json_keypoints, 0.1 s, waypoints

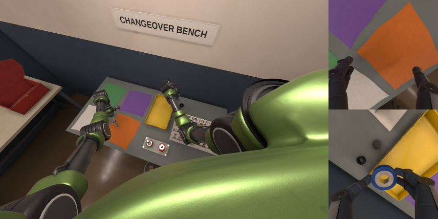R 551 -294 160, 0 -1 -100, -11 99 -1, 47, tips 0 -31 145, 12 32 146, -12 34 147. L 599 221 123, 0 0 -100, -100 0 0, 126, tips 0 75 145, 12 -74 147, -12 -74 147. Base. Head -22 62. Camera 96 -24 981, 43 -17 -88, -37 -93 0
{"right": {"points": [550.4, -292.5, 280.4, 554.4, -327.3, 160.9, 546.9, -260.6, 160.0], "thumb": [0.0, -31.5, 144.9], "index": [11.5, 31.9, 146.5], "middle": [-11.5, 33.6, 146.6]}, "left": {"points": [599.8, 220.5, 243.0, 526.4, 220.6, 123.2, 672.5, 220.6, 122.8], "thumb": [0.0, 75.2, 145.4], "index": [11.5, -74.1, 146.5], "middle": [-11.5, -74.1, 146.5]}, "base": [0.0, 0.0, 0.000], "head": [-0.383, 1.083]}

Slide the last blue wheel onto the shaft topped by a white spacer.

{"right": {"points": [524.1, -196.3, 284.5, 529.2, -222.5, 164.6, 517.7, -171.3, 164.5], "thumb": [0.0, -18.7, 141.7], "index": [11.5, 20.9, 144.5], "middle": [-11.5, 22.6, 144.7]}, "left": {"points": [599.3, 220.8, 243.1, 526.1, 220.9, 123.2, 672.2, 220.9, 123.0]}, "base": [0.3, -0.5, 0.000], "head": [-0.386, 1.082]}
